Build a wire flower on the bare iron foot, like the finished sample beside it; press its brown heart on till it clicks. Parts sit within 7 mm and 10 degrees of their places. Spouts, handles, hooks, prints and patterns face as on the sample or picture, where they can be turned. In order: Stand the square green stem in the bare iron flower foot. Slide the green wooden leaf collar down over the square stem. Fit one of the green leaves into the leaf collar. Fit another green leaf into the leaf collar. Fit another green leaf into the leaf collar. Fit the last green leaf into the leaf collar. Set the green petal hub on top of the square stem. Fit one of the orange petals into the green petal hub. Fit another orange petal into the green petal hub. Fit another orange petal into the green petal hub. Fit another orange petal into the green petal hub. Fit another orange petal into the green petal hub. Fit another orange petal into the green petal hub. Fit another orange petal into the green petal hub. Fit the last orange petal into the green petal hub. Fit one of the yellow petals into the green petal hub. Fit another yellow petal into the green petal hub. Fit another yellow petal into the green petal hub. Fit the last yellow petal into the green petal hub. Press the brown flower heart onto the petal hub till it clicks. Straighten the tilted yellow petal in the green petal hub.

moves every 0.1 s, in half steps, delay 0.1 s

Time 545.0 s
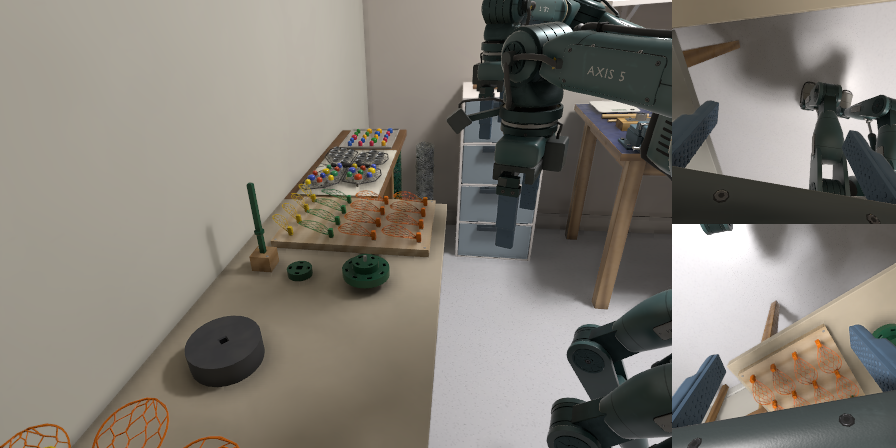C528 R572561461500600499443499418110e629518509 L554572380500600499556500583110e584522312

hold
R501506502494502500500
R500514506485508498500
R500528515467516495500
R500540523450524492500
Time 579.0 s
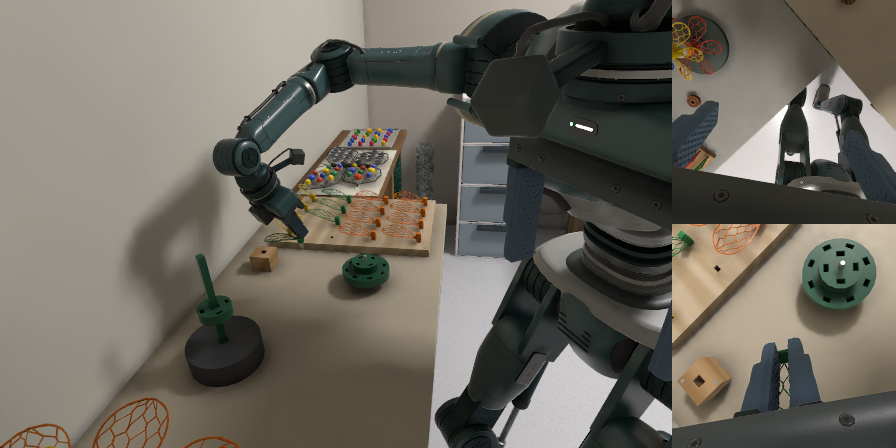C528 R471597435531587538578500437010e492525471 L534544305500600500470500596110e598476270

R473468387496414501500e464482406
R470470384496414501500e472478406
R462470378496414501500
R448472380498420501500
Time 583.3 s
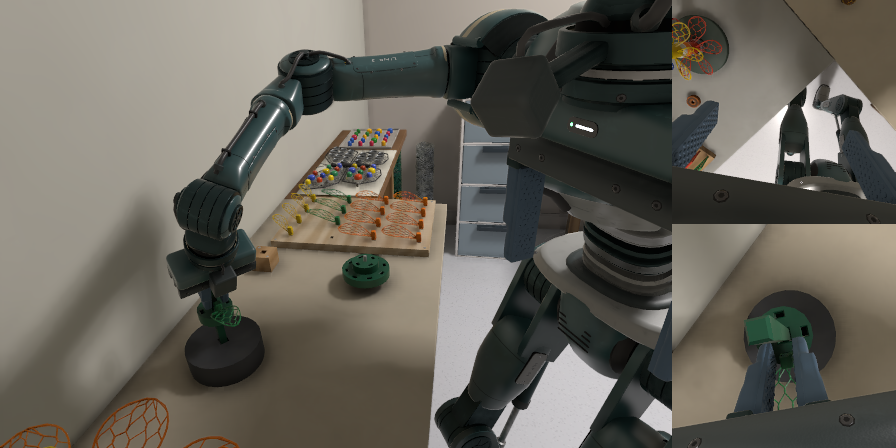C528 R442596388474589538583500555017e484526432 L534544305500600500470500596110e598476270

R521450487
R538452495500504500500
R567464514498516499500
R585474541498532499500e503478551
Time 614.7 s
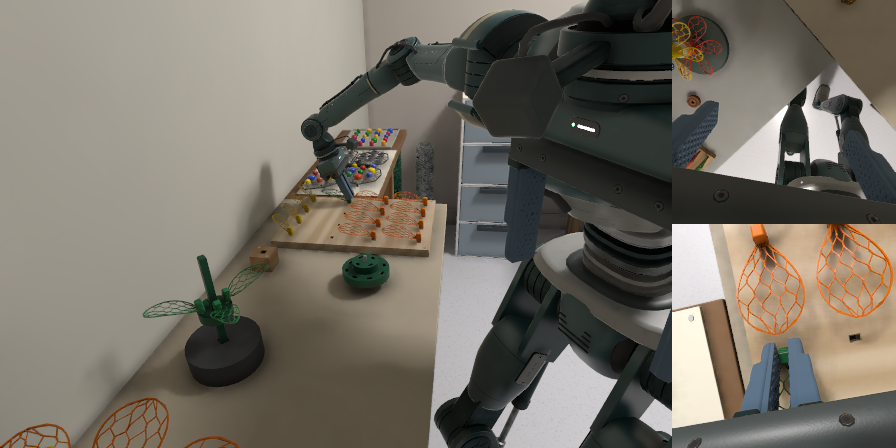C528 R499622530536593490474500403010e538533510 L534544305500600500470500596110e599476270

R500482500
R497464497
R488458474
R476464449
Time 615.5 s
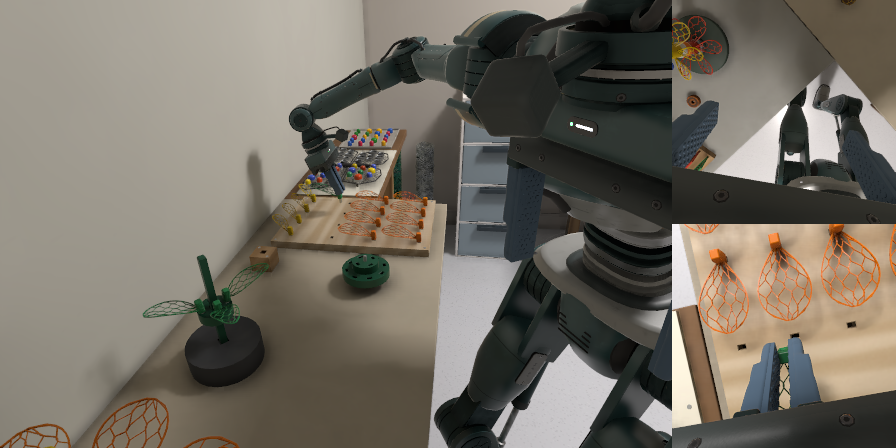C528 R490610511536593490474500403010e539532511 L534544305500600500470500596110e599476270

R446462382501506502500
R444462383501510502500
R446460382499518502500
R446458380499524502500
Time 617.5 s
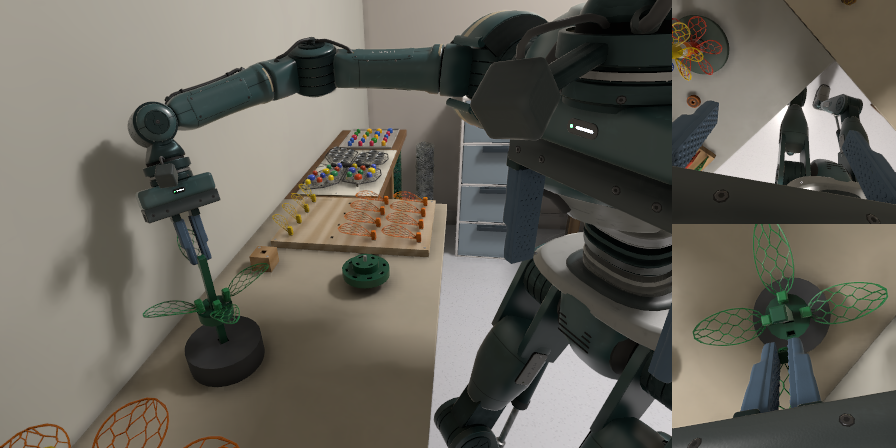C528 R436587396518595474417501444010e486526454 L534544305500600500470500596110e599477270

R503526495
hold
hold
hold
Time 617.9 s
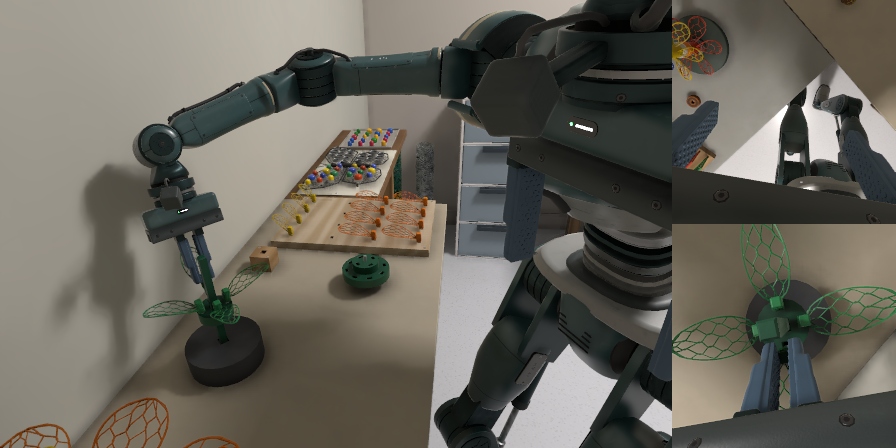C528 R437592395518595473417500444010e486528454 L534544305500600500470500596110e599477270

R501500502
hold
R501504498
R503506495
R503508495
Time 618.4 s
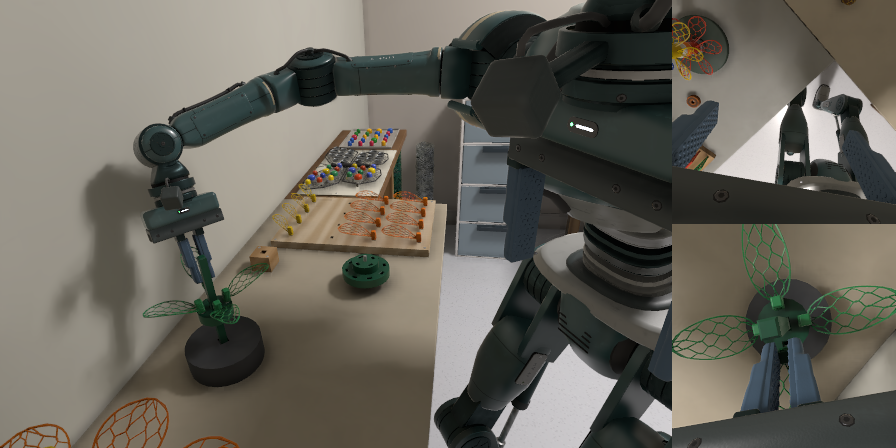C528 R437592395518595473417500444010e486528454 L534544305500600500470500596110e599477270

R503510497
R501510498
R500510500
R500510500
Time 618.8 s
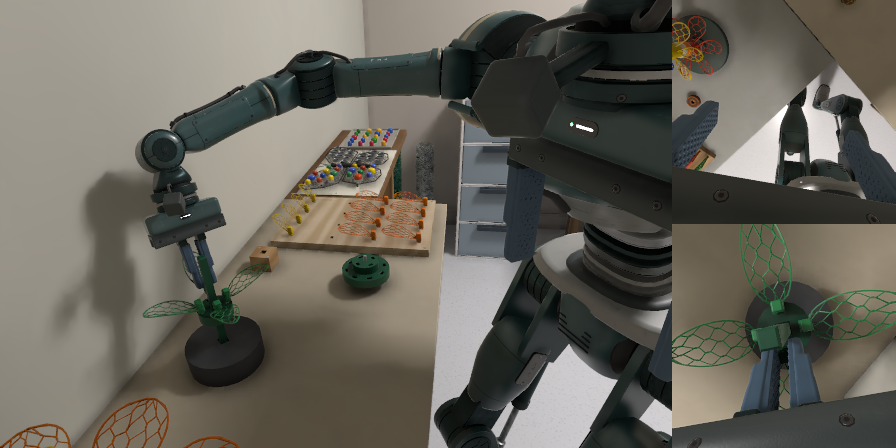C528 R437594394518595473417500444010e486529453 L534544305500600500470500596110e599477270

R500510500
R500510500
R500510500
R500510500
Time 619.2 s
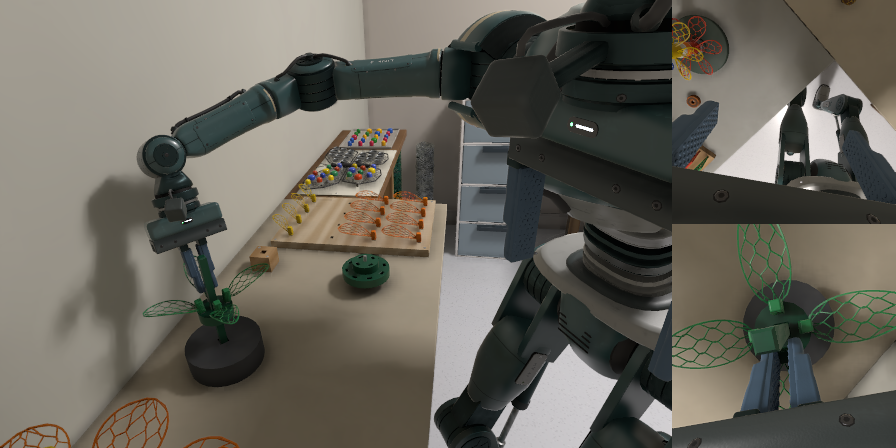C528 R437597394518595473417500444010e486530453 L534544305500600500470500596110e599477270

R500510500
hold
hold
R500502500500500500507
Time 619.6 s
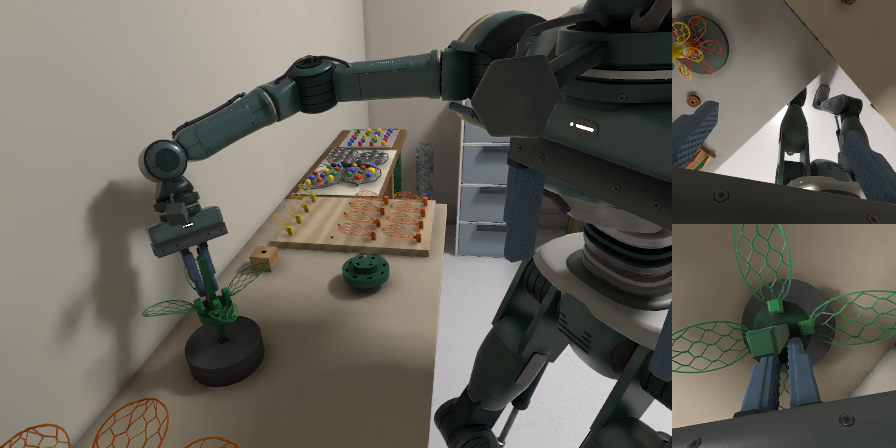C528 R437598394518595473417500444010e486531453 L534544305500600500470500596110e599477270

hold
hold
hold
R500496500
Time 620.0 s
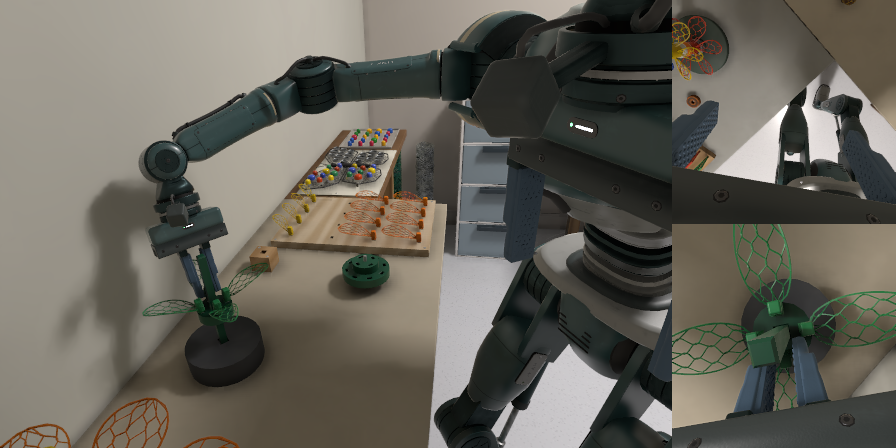C528 R437598394518595473417500444017e486531453 L534544305500600500470500596110e599477270

R497478505
R495458510500500500540
R498448521500500500540
R510448533500500500540
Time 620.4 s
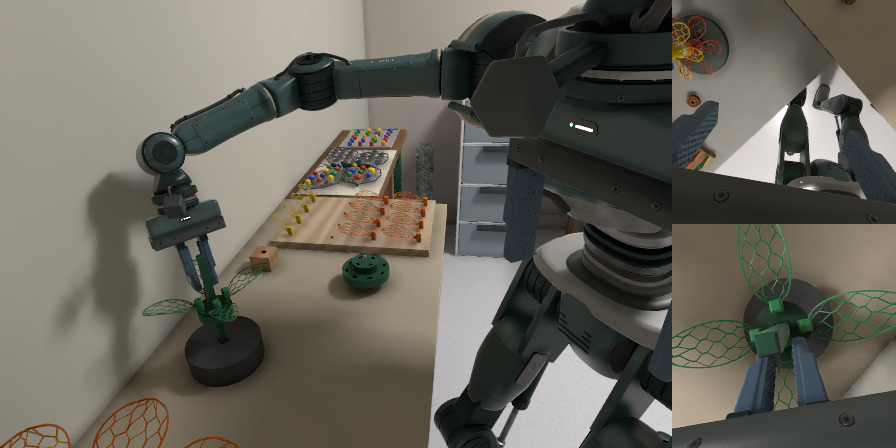C528 R437592396518595473417500444022e486528455 L534544305500600500470500596110e599477270

R537458556502500501540e526466574
R566468576502498501540e540468601
R593482583502484501540e553480609
R610494576505466503532e559490599
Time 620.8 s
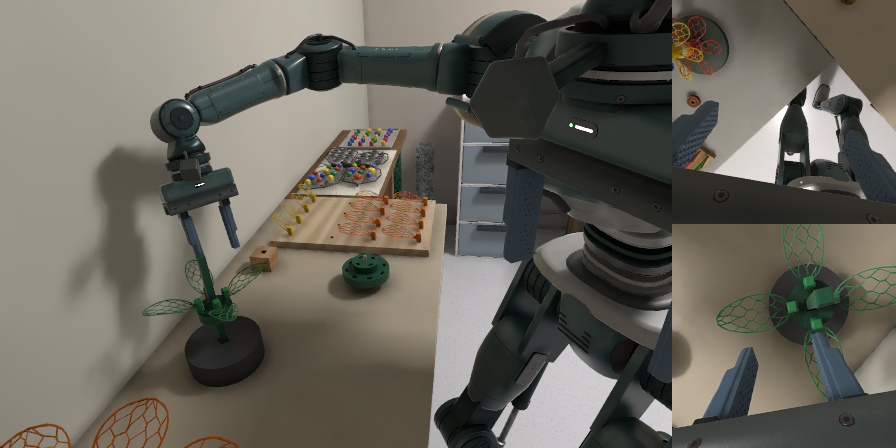C528 R444585406517595475417500444054e491523468 L534544305500600500470500596110e599476270

R620510569507448504500
R623522564506434505500
R623534562506424505500
R618542561504420505500
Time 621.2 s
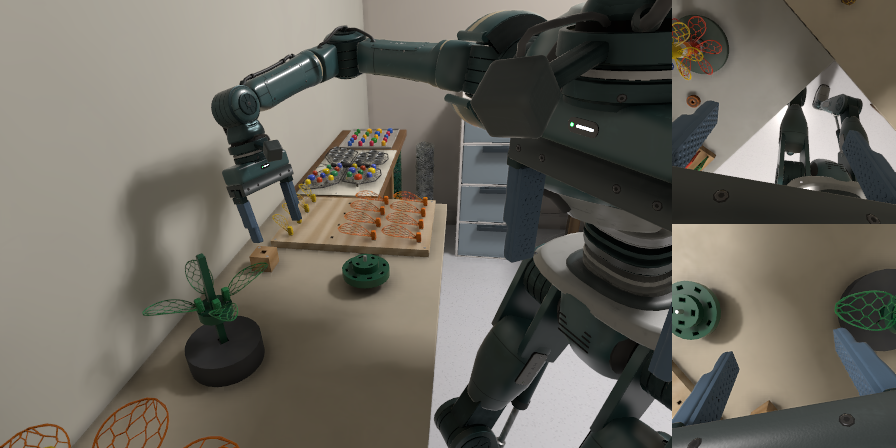C528 R472587423521597486447499416086e506524491 L534544305500600500470500596110e599477270

R616548562504422505500
R612552561503426503500
R595552553501442502500
R574548545500458500500
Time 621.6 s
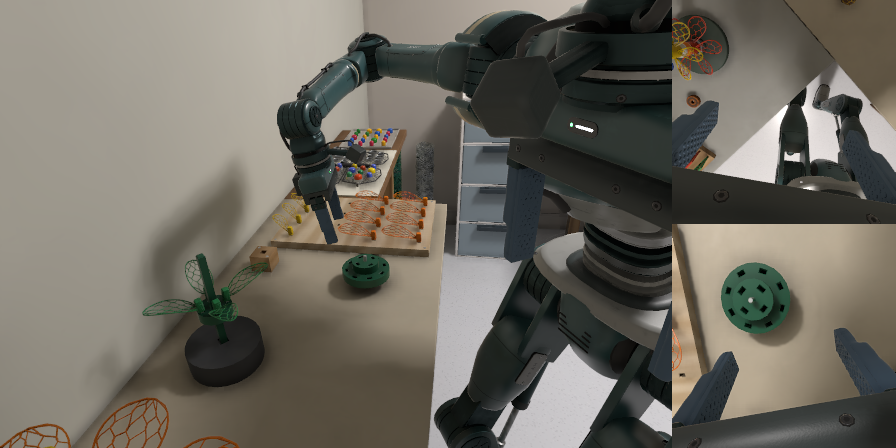C528 R496597436520598500499500400086e520529502 L534544305500600500470500596110e599477270

R544546529500478500500
R518540511500492500500
R504526501
hold
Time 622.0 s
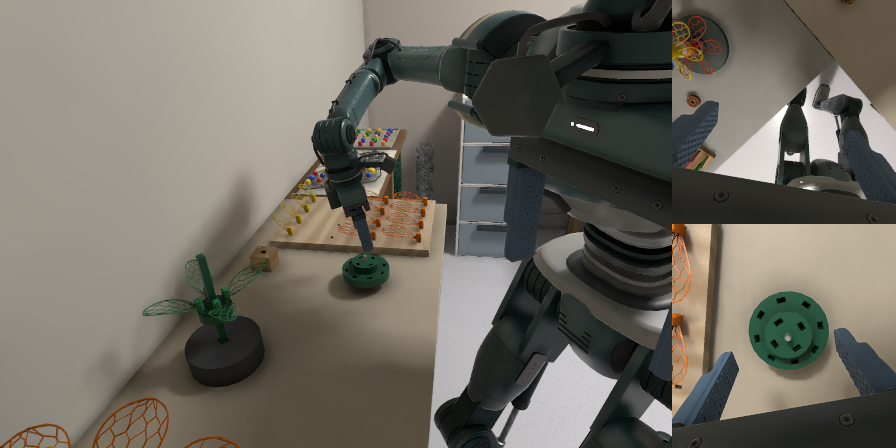C528 R504607441520598502513500401086e523531504 L534544305500600500470500596110e599476270

hold
hold
R498516499502500499479e488498493
R499532498e481498491
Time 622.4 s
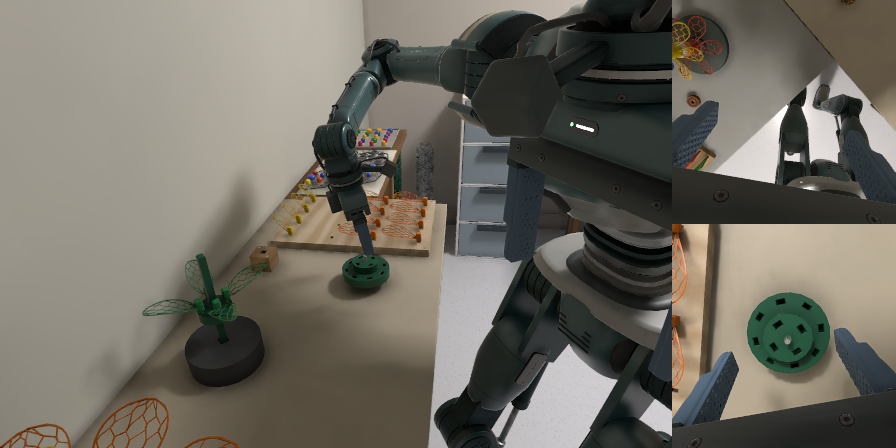C528 R504608440520598503513500401085e522531503 L534544305500600500471500596110e599476270

R501542498
R501540498498502501500
R502534499
R502528499
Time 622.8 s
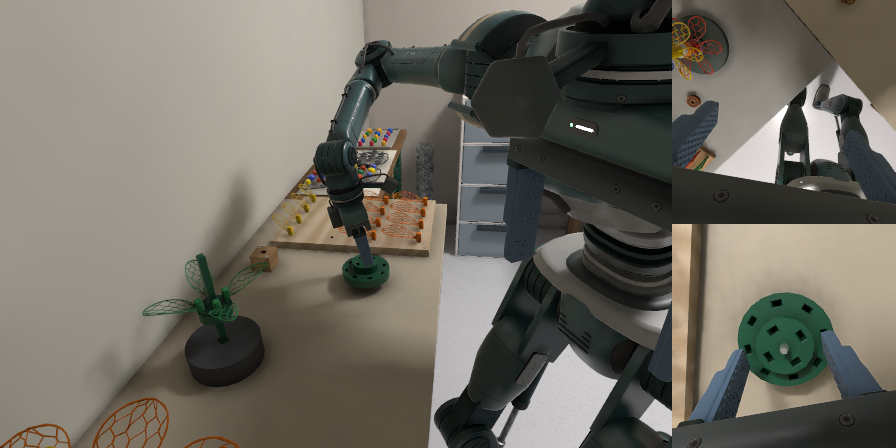C528 R504616440520598502512500401065e519532501 L534544305500600500470500596110e599477270

R499524498
R500520500
R500512500
hold
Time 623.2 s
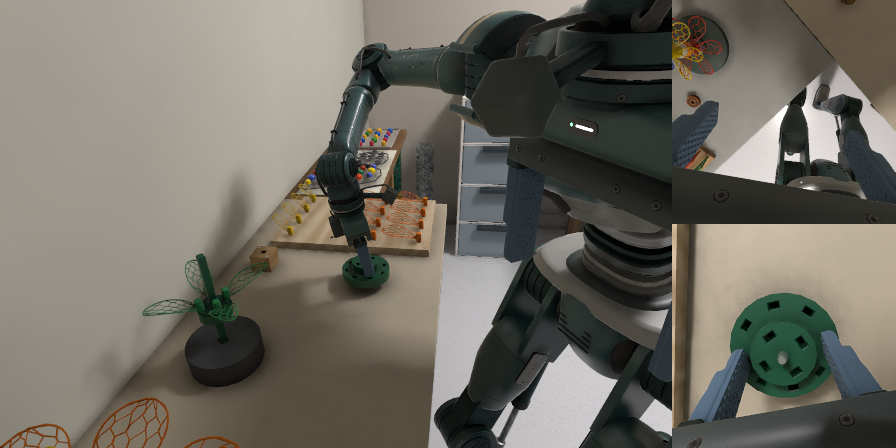C528 R504621440520598502512500401065e518533500 L534544305500600500470500596110e599476270

R500500500
R500500500500500500484
hold
hold
hold
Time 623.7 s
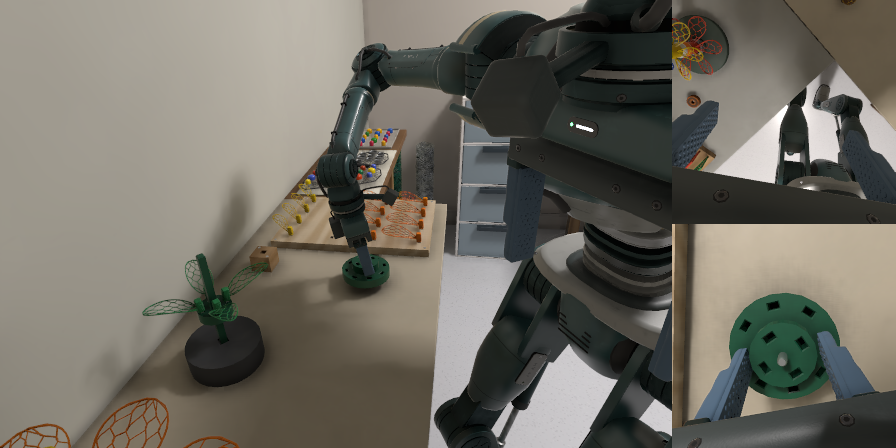C528 R504621440520598502512500401054e518533500 L534544305500600500470500596110e599476270

hold
R500500500500500500494
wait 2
R500480500
R497458497500506500500
R482432480500522500500
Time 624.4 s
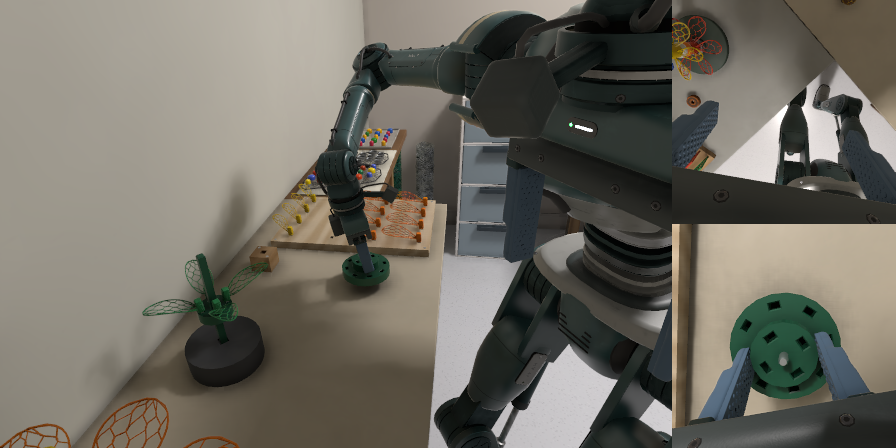C528 R504616440520598502510500401054e519532501 L534544305500600500470500596110e599477270

R466414464502538499500
R449410446500554500500
R439416435500566500500e459470468
R432422426500574500500
